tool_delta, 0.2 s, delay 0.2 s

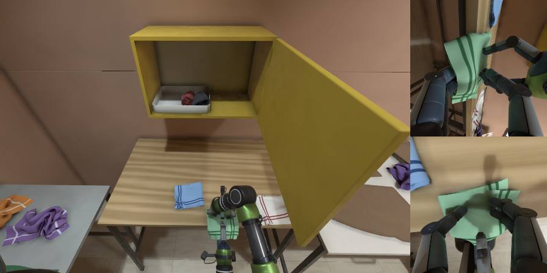R 74 776 396, 6 98 20, 100 -5 -3, 39, tips 0 -29 145, 12 28 147, -12 28 147. L 72 783 339, 2 27 96, 1 -96 27, 25, tips 0 21 145, 12 -21 146, -12 -21 146. Base. Head 7 39. Camera 1576, 0 63 78, 100 0 0

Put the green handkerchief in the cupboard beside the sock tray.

R499500502499500500501t500499500i500500500m500500500 L500497498504500500486t500493500i500506500m500506500 B500500500
